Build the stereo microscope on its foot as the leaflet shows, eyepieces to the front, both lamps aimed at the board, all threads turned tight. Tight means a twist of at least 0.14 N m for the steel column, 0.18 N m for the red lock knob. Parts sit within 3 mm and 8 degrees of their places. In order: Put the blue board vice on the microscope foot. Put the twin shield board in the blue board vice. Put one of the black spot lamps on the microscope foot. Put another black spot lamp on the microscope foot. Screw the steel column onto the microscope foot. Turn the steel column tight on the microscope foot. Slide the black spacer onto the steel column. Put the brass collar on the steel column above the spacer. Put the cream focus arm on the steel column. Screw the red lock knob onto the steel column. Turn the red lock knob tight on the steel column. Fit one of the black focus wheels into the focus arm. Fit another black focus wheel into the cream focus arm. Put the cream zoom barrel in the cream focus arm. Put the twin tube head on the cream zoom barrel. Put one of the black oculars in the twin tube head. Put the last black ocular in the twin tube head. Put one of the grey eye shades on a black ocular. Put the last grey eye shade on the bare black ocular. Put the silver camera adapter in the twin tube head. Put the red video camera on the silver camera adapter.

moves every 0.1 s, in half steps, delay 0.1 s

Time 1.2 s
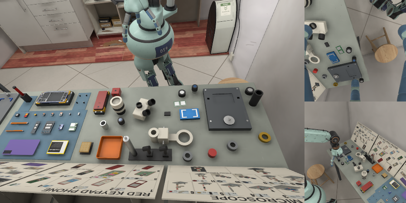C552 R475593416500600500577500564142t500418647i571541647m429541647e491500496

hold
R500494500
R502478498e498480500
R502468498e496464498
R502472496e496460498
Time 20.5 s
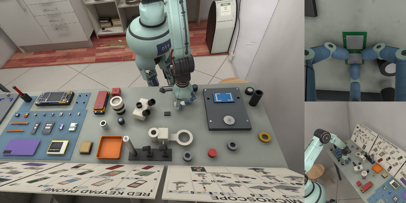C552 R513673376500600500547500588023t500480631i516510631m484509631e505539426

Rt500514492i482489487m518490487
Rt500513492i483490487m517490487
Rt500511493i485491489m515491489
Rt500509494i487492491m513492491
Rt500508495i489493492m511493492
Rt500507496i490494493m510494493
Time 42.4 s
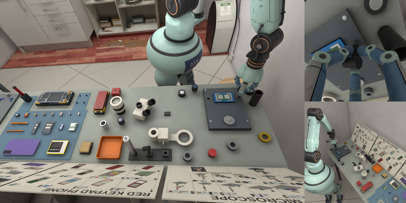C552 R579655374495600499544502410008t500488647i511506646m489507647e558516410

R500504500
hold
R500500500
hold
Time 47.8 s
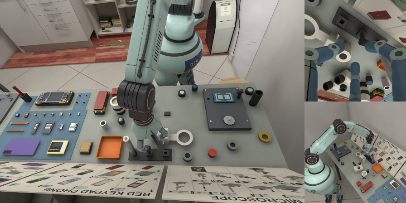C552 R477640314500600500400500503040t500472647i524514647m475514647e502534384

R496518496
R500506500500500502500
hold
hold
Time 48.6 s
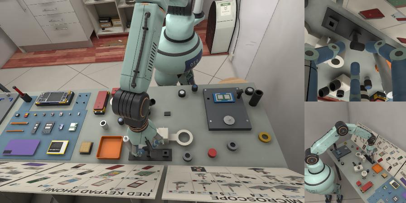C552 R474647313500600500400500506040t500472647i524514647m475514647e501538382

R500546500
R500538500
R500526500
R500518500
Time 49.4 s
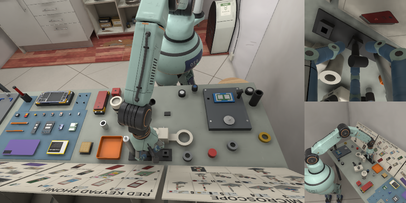C552 R474659314500600500400500506040t500472647i524514647m475514647e499544379

Rt500506500i495497500m505497500
hold
Rt500506500i495497500m505497500
Rt500506500i495497500m506497500
Rt500506500i495497500m505497500
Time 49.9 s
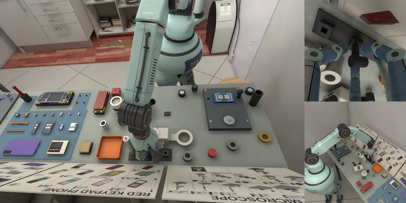C552 R474659314500600500400500506028t500479647i519511647m480511647e499544379

Rt500506500i495497500m506497500
Rt500506499i495497499m506497499
Rt500506499i495497499m506497499
Rt500505500i495497500m505497500
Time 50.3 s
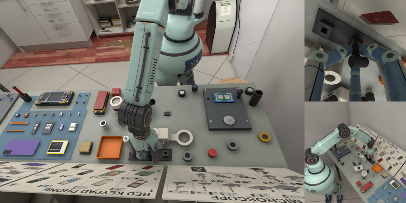C552 R474659314500600500400500506013t500486647i513508647m487508647e499544379

Rt500500499i498499499m501499499
Rt500505497i493496495m507496495
Rt500510494i487492491m513492491
Rt500513493i484491490m516491490
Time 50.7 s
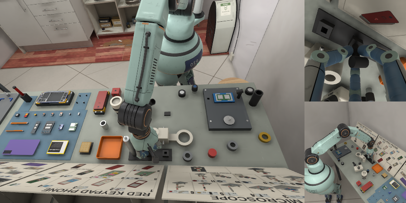C552 R474659314500600500400500506010t500488646i512506646m489506646e499544379

hold
hold
R500480500t500511494
R502458500
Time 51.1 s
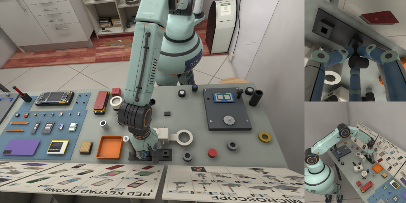C552 R474658314500600500400500506008t500489646i511506646m489506646e499544379

R508446504500494500500
R516444510500484500500
R538444522500464500500
R558452534500444500500
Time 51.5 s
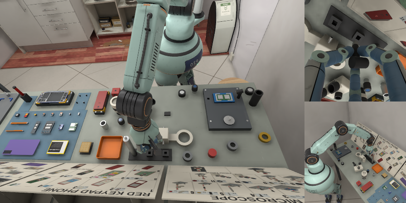C552 R477647315500600500400500497008t500489646i511506646m489506646e501537383

R564464542500434500500
R560478544502432500500
R554490544502430500500
R550496544502430500500
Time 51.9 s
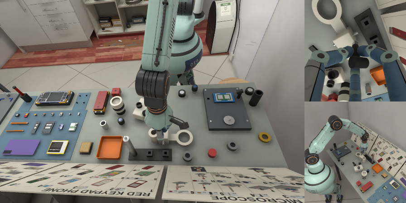C552 R490640324499600499414499449008t500489646i511506646m489506646e509525390

R548500546502432500500
R548502546502432500500
R546502544502434500500
R546504544500434498500
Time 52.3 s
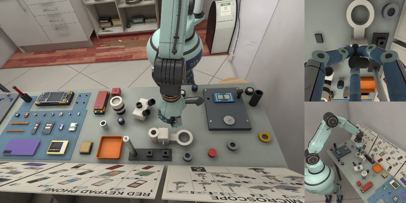C552 R501640334499600499451499413008t500489646i511506646m489506646e515518396

R546504544500432498500
R546504544502432500500
R546506546502432500500
R548506546500432500500
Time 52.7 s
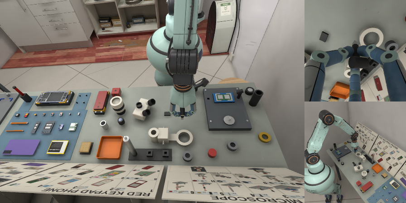C552 R511641344500600500500500400008t500489646i511506646m489506646e520514401

R548506546500432500500
R546506546502430500500
R546506544502432500500
R548508546500434500500
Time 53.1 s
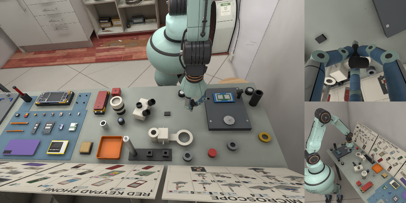C552 R522642354500600500551500414008t500489646i511506646m489506646e525510406

R550510548500432500500
R550508550500432500500
R552510554502434500500
R554514556502434500500
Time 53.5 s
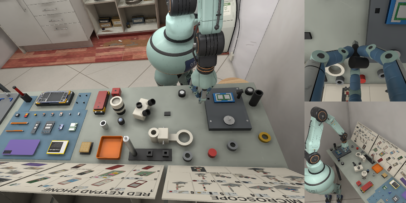C552 R533644364500600499587500451008t500489646i511506646m489506646e531507411

R556520554500438500500
R552524550500448498500
R532528532502470498500
R510530512500490500500
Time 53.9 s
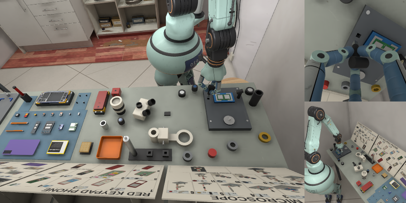C552 R544649376500600499600500491008t500489646i511506646m489506646e537507413

R502520502500498500500
hold
hold
Ri486491491m515492491
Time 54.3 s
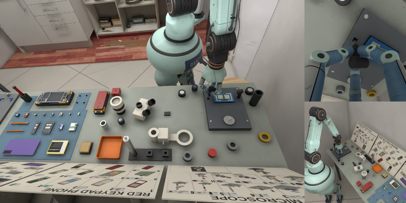C552 R545652376500600500600500494008t500489646i511506646m489506646e539509410

R498500500500500498500
R498504500502498496500
R496508500502496496500
R498508500
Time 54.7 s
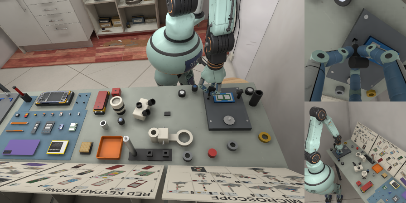C552 R545653376501600500600499495008t500489646i511506646m489506646e538509410

R500508502
R500510500
R500510498
R500510498
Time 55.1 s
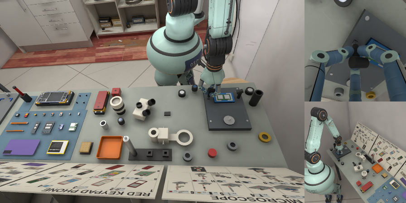C552 R544655376502600501600498495008t500489646i511506646m489506646e538511408

R500508500
hold
R500502500
hold
hold
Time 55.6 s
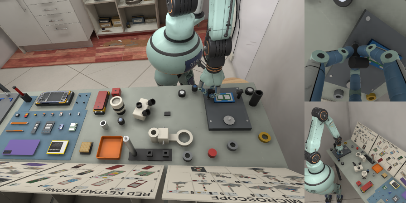C552 R544656376502600501600498495008t500489646i511506646m489506646e539512406

R500504500
R500510500500502500500
R500512500
R500512500500502502500
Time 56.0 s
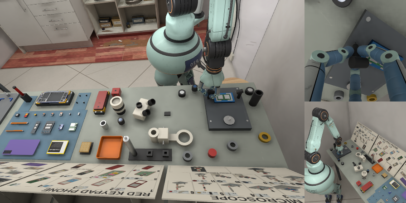C552 R544658376502600501600498494008t500489646i511506646m489506646e539512405

R500510500
R502506500500500500500
hold
hold
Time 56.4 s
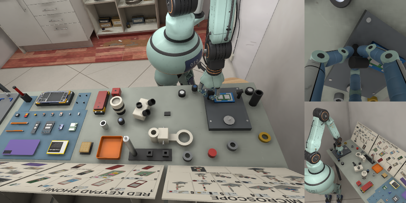C552 R544659376501600501600499494008t500489645i511506646m489506646e540514404

Rt500509496i489493494m511494494
R500504500t500503499i496498498m504498498
Rt500499500i501500500m499500500
Rt500497500i503502500m497502500
Rt500495500i504502500m496502500
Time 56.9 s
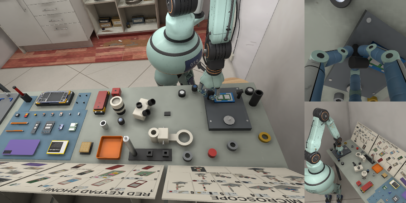C552 R544659376501600501600499494011t500487646i512507646m488507646e540514404

Rt500485500i512507500m487507500
Ri510506501m489506501
hold
hold
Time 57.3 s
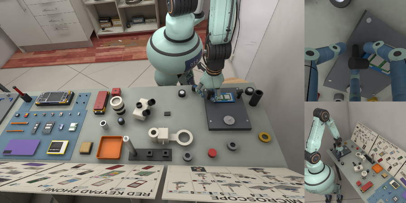C552 R544660376501600501600499494036t500473646i522512646m477513646e540514403

Rt500500501m499501500
hold
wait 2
R500472500t500499500i501501500m499501500
R498446500
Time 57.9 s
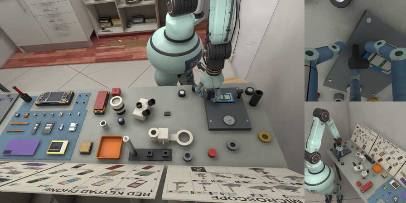C552 R544659376501600501600499494039t500472647i524513647m476514646e540514403

R496436500i501501500
R492442494
R470450476
R444458458502496500500
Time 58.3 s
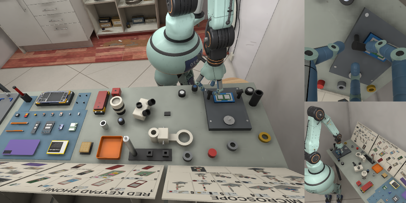C552 R543646375501600500600499494041t500471647i525514647m475515646e536506414

R428466446500494500500
R422472442500494502500
R420476440500494502500
R420478440500494502500
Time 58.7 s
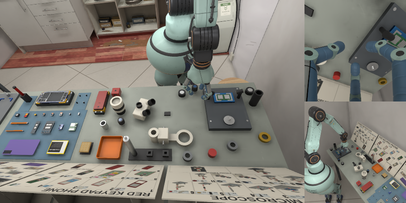C552 R527638364502600501600498498041t500471647i525514647m475515646e529505415

R418478440498492502500
R418478438498492502500
R420478440500492502500
R420478440500492502500
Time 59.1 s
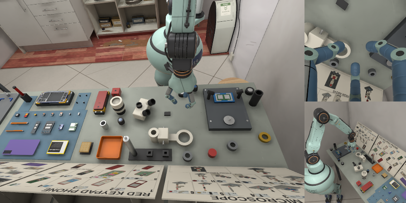C552 R509634350502600501600498504041t500471647i525514647m475515646e521507410

R418478440498492502500
R420478440498492502500
R420476440498492502500
R420476440498492502500
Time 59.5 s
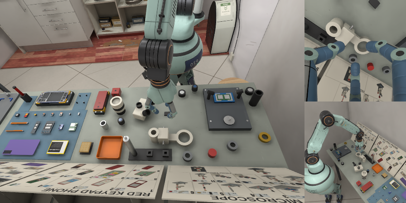C552 R491629337501600501599499510041t500471647i525514647m475515646e513512403

R420474442500492502500
R420474442500492502500
R418474440498494502500
R420476442498494500500
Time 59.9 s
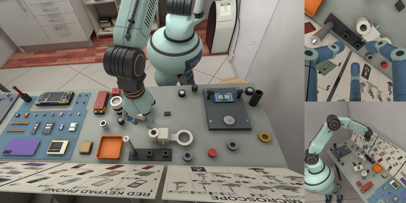C552 R473623324500600501599500516041t500471647i525514647m475515646e504519396

R430480448
R440486456498498502500
R464506474498498502500
R486522488
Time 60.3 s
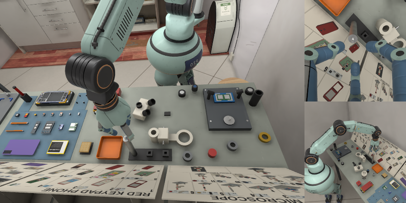C552 R458619314500600500598500519041t500471647i525514647m475515646e495530389

R498518496
hold
R502500500500500500500
hold
R500502502
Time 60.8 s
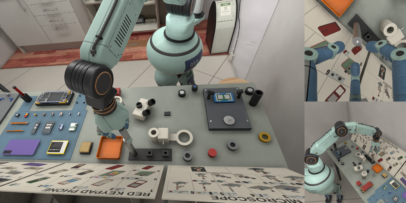C552 R457622313500600500598500519041t500471647i525514647m475515646e494533388

R500510506
R502520510
R502534508
R500542502
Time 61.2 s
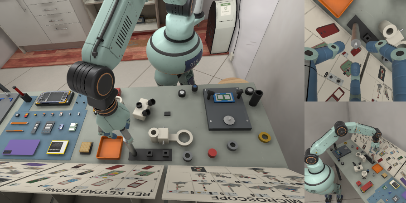C552 R458625314500600500598500519041t500471647i525514647m475515646e494532388

R500542498
R500534500
R500524500
R500514500
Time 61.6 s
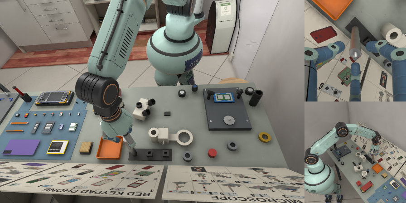C552 R458633314500600500598500519041t500471647i525514647m475515646e493535386

R500506500
hold
hold
Rt500506500i495497500m504498500
hold
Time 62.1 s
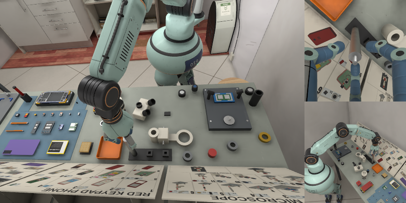C552 R458635315500600500598500519041t500471647i525514647m475515646e493536386

Rt500506500m504498500
Rt500506500i495497500m504497500
Rt500506500i495497500m504497500
Rt500506500i495497500m504497500
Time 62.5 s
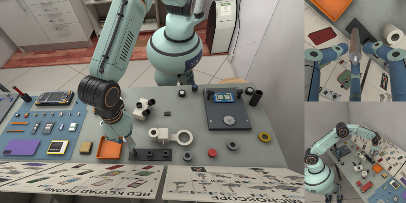C552 R458635315500600500598500519029t500479647i520511647m479512647e493536386

Rt500506500i495497500m504498500
Rt500506500i495497500m504498500
Rt500501499i499499499m502499500
Rt500513493i483490490m516490491
